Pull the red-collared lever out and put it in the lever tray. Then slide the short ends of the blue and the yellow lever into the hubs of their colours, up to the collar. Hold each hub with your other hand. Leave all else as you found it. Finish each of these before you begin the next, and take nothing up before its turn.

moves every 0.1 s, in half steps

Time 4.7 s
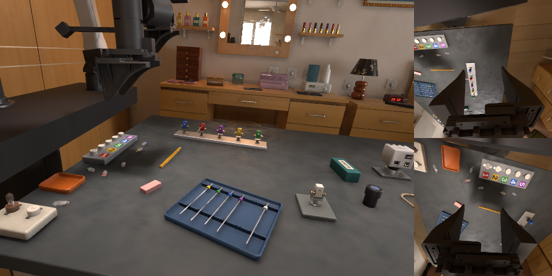C520 R449527382501600499505501600075 L452507462500600500508500600075

R500500500500500500460 L500500500500500500460
R510510504500492496460 L512504492496492500460
R524524512500480490462 L530512480492478500474
R544536524502462480500 L554524462486456502500
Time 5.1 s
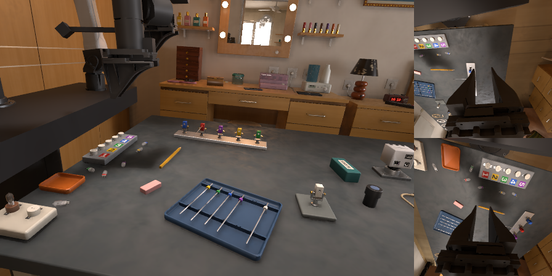C520 R450527382502600500502500600026 L452508461498600500505500600034

R566548535504444470500 L581538441480434506500
R584558549502428462500 L607552427478414508500
R597562559502414454500 L625562419476400512500
R607560569500406448500 L631572417476392516500
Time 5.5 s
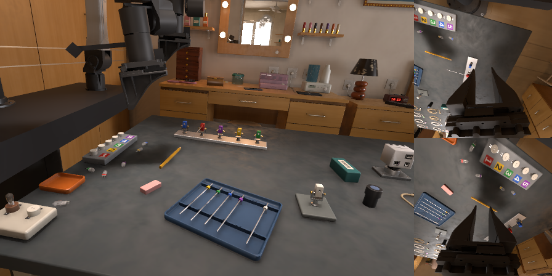C520 R456534386512599502479501598026 L462514454493599492478506597034

R613556575495402444500 L635580417476388520500
R615550579491402440500 L633588421478386524500
R615542583489404438500 L631594427478388528500
R613534585485406436500 L625600433480390532500
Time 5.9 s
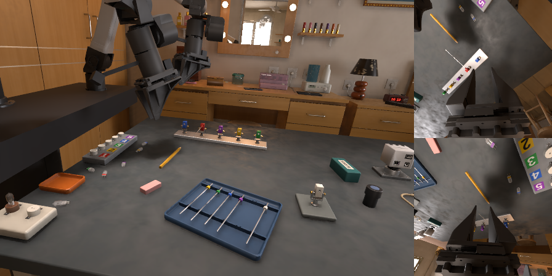C520 R470543396534594510438514577026 L480528443485596478430506571034

R611528587481410434500 L621604441482394534500
R607522589477414432500 L608602451486404534500
R599516589475420434500 L592594459488416532500
R585510583475430438500 L574578469490432526500
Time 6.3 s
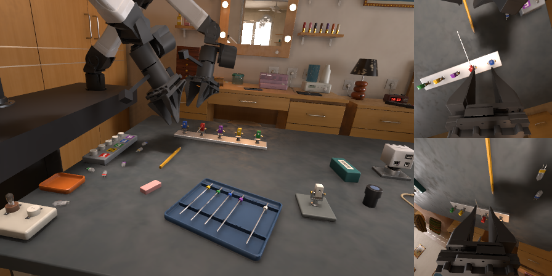C520 R480548405549585517421535551026 L491542437481593467409495541034

R571504575478440446500 L558560477492448520500
R557500561482454454500 L546544484494462514500
R542498548486466464500 L538532488496470508500
R532498536490476472500 L530522492496480506500
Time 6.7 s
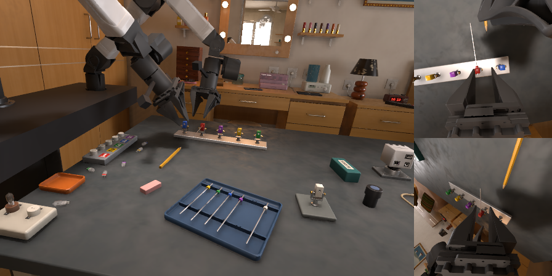C520 R487549414561576524421556525026 L497550434480590462403487521034

R524500528492484480500
R518502520494488486500 L516512498
hold
hold
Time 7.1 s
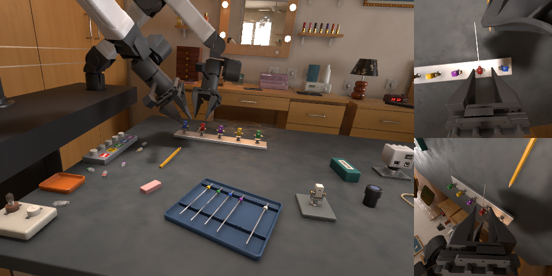C520 R488549415563573526422560519026 L498551434480590461403486518034

hold
R506506510
L508508500
hold
R510514514 L510512500496496502500
R518524520502496498497 L512516500492498504497
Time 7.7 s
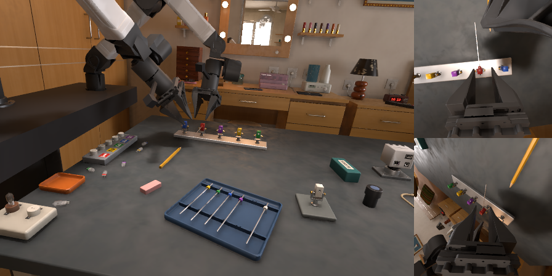C520 R489549416563573526423561519026 L498551434480590461403486518031

R530538528 L516528500490498502496
R542554534504496500500 L520540500490498498497
R546560534504494500497 L510548500492500500500
R546560524504496500500 L500548500494500502497
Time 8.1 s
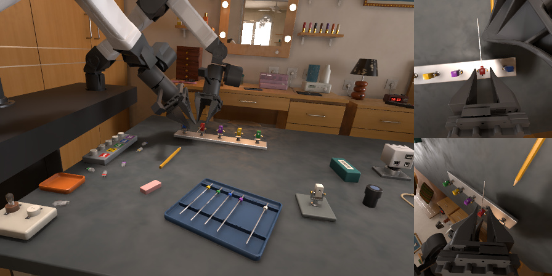C520 R493554420564572527423561519020 L500555434479588458403485518025

R538550508502498500497 L494540500496500502500
R530538502 L494528500496500502497
R520524504502498500497
L494516500498500502497
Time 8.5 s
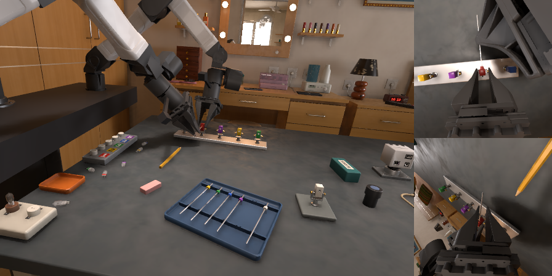C520 R497559419563573526423560519014 L500557434479588458403486518019

R512510510502496498497
R510510510 L492516500498500504497
R510512508502498498497
R508512506502498500500 L492516502498500504497
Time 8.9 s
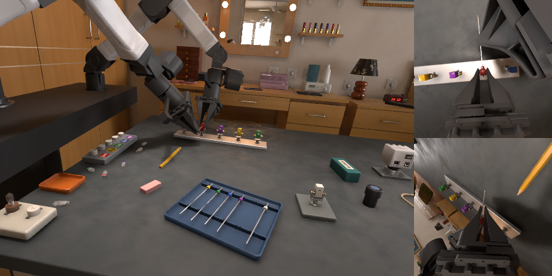C520 R497559420564572527423561519006 L500557433479588458403486518013

R508512506502498500497
L492516502498500504497
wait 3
R502514488496500502500 L498512508502500500500
R500512470490502502500 L502508516506500498500
R500504460488504502500 L506510522508498498500
R502496452488506502500 L506510524510498496500
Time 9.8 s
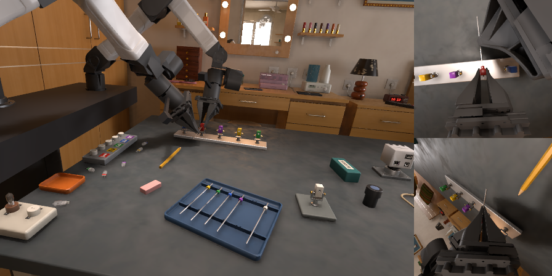C520 R497559419564572527423561519001 L500558434480588458403486518012

R500494448 L506510526
R499494444
R497496438
R495496436
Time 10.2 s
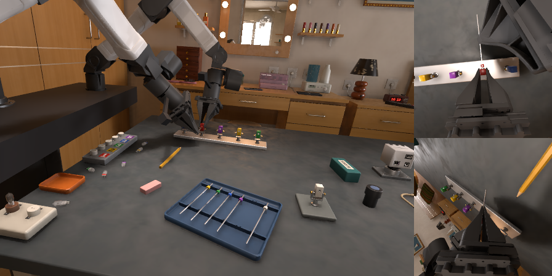C520 R497558417564572527423561520001 L500558434480588458403486518012

R497494440488504502500
R498492448492502500500
R500486460498500498500 L506508522
R502474480504498494500 L504508520508500498500
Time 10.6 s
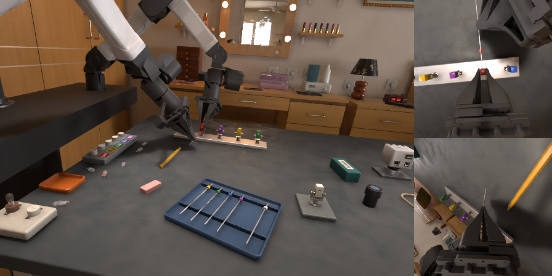C520 R495562410562575522421559517001 L500558434480588458403486518012

R506456502514496490500 L502506514506500498500
R510442518520494488500 L500504508504500500500
R512444518 L500504506
R510454512 L498502504502500500500
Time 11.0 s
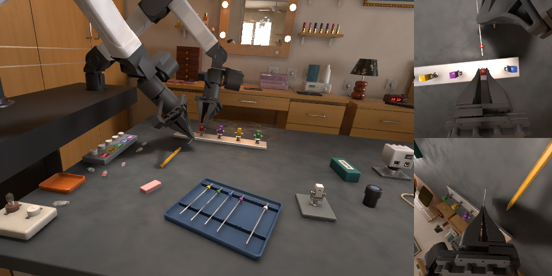C520 R494559409564573526423561519001 L500557433480588457403486518012

hold
hold
R508476502 L500504504
hold
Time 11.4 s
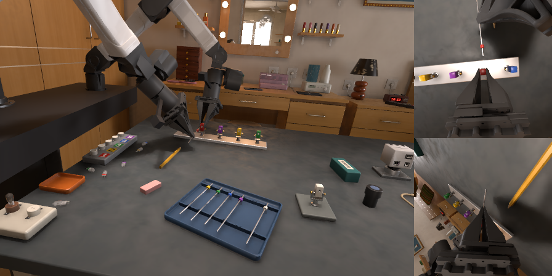C520 R494558409564572528423561519001 L500557433480588457403486518012

R508472502504498496500 L500502504502500500494
R500466492502496500500 L500500502502500500494
R492458478498496504500 L500498500500500500522
R496448452496496512500 L500496500
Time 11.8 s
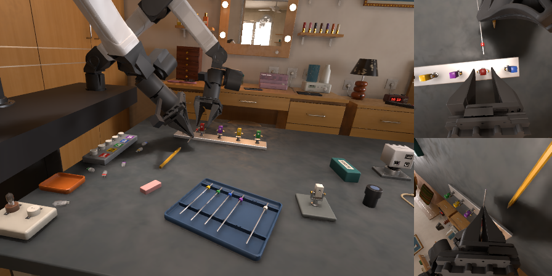C520 R494558409563572528423561519001 L500557433479588457403486518033

R509440426494496520500
R541440402496500528500
R569450381498504536500 L500492502
R575486359496508550500 L502474502502500498500
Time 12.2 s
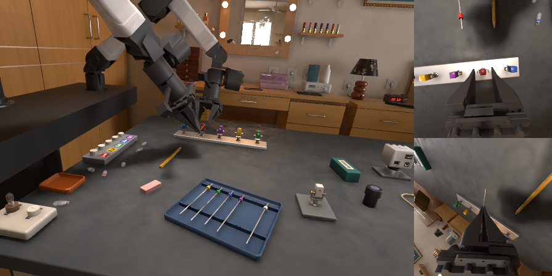C520 R501550395556579525417552520001 L500557433479588457403486518034

R571516349499510558500 L504452506
R553528344505508562500 L504432512502502496500
R531544338509508566500 L506414518
R506556332515510568500 L514414524
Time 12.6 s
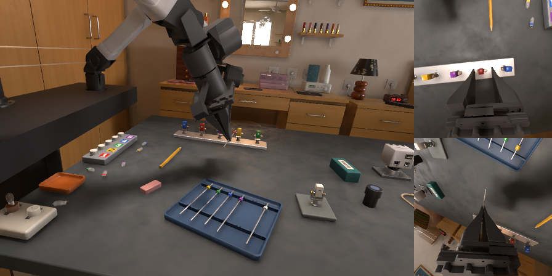C520 R516548371542587524411534531001 L499552434478588457403485518034

R495552334521512566500 L516424528502502490500
R493538344529514558500 L512444528
R495526358532514548500 L506462524
R495526378532514538500 L504470516
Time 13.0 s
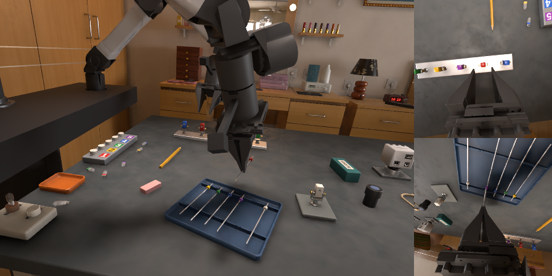C520 R520552345526592530411510544001 L501546437480588457403487518034

R491530404528512530500 L506474512502502496500
R489540440520506522500
R488548472514502514500 L506480508502500494500
R484554500
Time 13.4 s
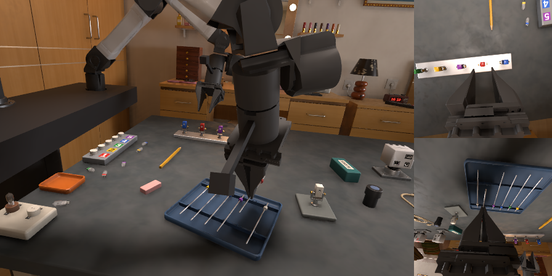C520 R520555332521591536414499551001 L501546437480588457403487519034

R482552512506496508500
R486546510
hold
hold
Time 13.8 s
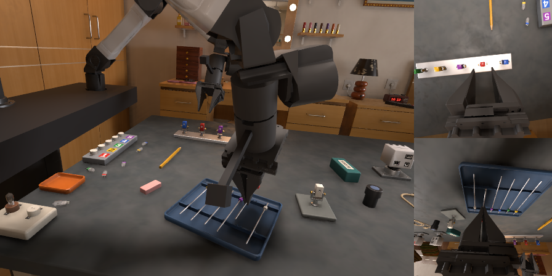C520 R519558333519591537414498550001 L501546437480588457403487519034

hold
hold
R490526508
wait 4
R504510504500496494500
R514500500498496488500
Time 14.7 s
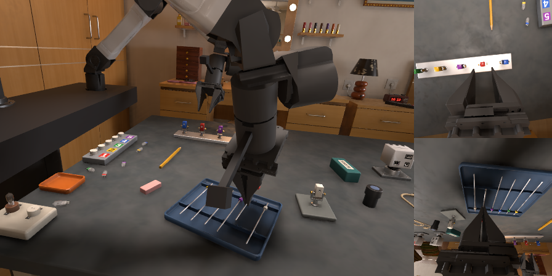C520 R519558333520591537414498550001 L501546437480588457403487519034

R514506496496496484500
R512514494
R502538492494498490500
R492556492494498498500
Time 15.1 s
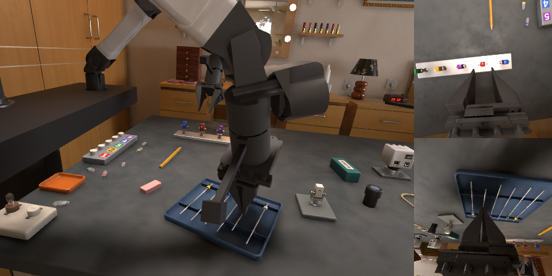C520 R518563332521591537413500550001 L501546437480588457403487519034

R492554494
R494548496496498500500
hold
R490538496498498504512
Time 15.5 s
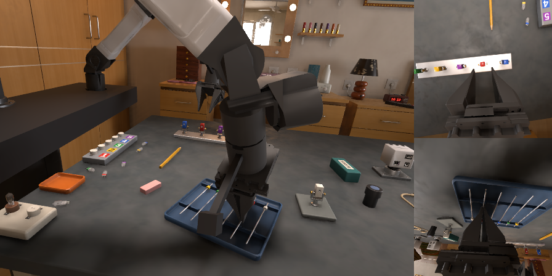C520 R518567332522591536413501550001 L501546437480588457403487519034

hold
hold
R490528498
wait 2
R502488498498498500500
R510452500498498496505
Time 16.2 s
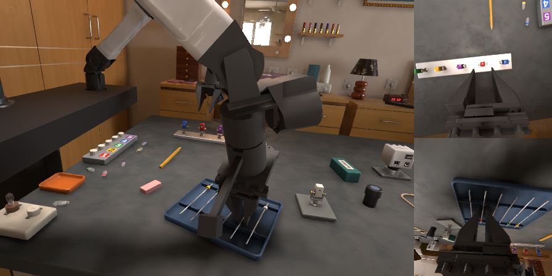C520 R518567332522591536413501550013 L501546437480588457403487519034

R512430500498498494500
R512414500
R516404500
R516404500
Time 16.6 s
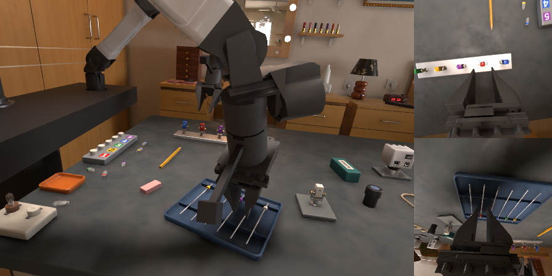C520 R517563332521591536413500550018 L501546437480588457403487519034

R498420496498498494500
R474440494496498498500
R462458492496498498500
R458472490496498498500
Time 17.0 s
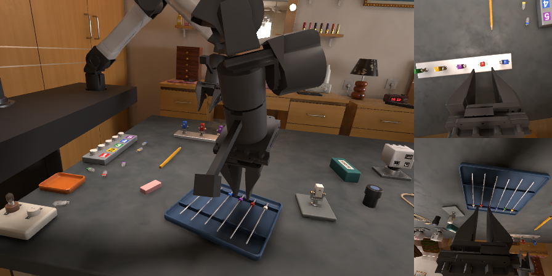C520 R515554332522591536413502550018 L501546437480588457403487519034

R462484490496498496500
R472488490
R472490490
R472490490496498490500
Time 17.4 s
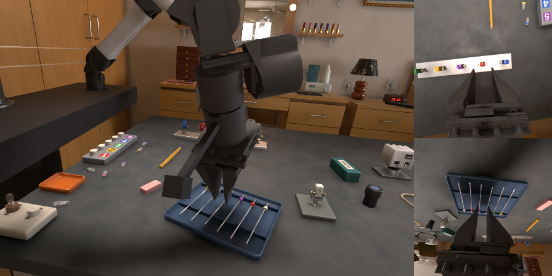C520 R507556331520592535413500549018 L501546437480588457403487519034

R478494492
R488502494496500492500
R490524494496500498500
R488542494496500502500
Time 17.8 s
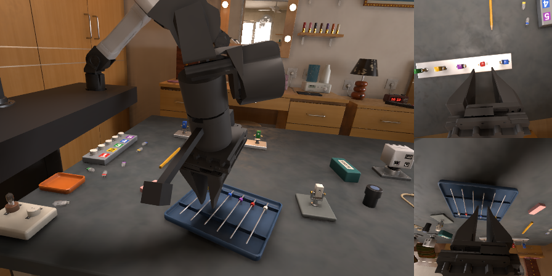C520 R503558330519592535413500549018 L501546437480588457403487519034

R490540494498500504500
R490538494
hold
hold
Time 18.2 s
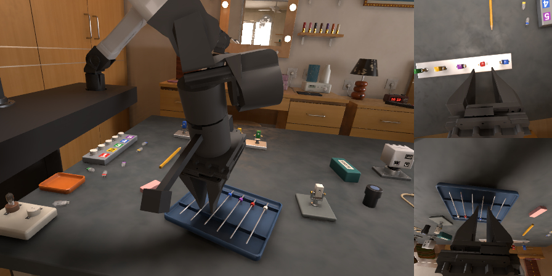C520 R502560330519592534413499549018 L501546437480588457403487519034

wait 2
R496534494496500502500
R498546494496500500500
R496560494
R492568492
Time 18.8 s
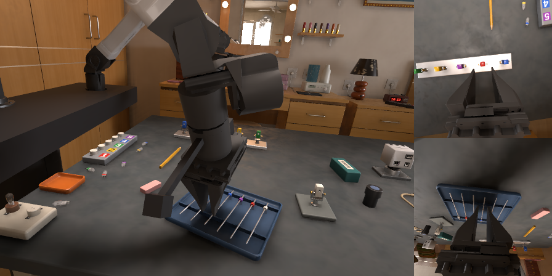C520 R503562330520592534413500549018 L501546437480588457403487519034

R488562494
R490550494496498504500
R492536496
R494528496496498502482
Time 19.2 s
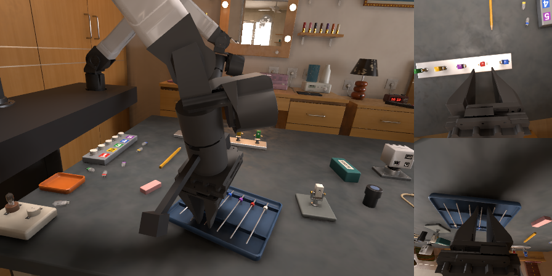C520 R502567330519592534413499549018 L501546437480588457403487519034

hold
hold
hold
R492520494498500502500
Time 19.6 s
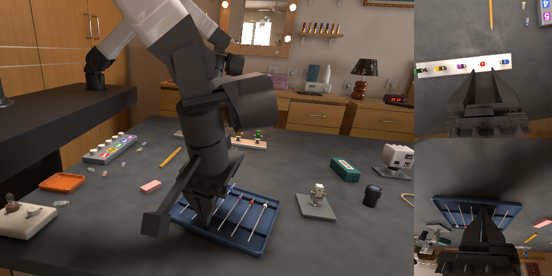C520 R503567330519592533413500549000 L501546437480588457403487519034

R502486496498500498500
R512450496498500496500
R516432498498498494500
R516420498
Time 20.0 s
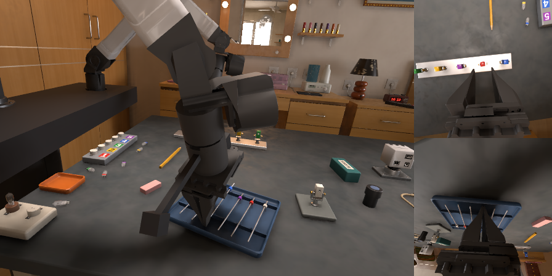C520 R502567330519592533413500550000 L501546437480588457403487519034

R522420498498498490500
R524432498498500488500
R516452498
hold
